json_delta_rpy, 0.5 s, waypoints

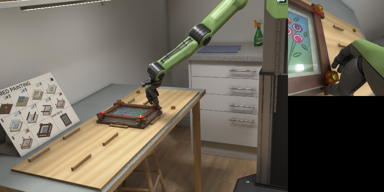R 325 -600 78, -16 15 -98, -67 -74 0, 35, tips 14 22 124, 24 73 125, 6 71 125, -10 40 64. Base. Camera 1850 87 648, -86 -42 -30, -42 91 -7

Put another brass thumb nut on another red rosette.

{"arm": {"position": {"x": 0.1, "y": 0.5, "z": 29.1}, "rotation": {"roll": -0.9, "pitch": 2.8, "yaw": -2.3}, "grip": 0.36, "thumb": {"thumb_x": 0.3, "thumb_y": -0.1, "thumb_z": 0.0}, "index": {"index_x": -0.2, "index_y": -1.4, "index_z": 0.0}, "middle": {"middle_x": -0.1, "middle_y": 0.3, "middle_z": 0.0}, "ring": {"ring_x": 0.0, "ring_y": -0.2, "ring_z": 1.5}}}
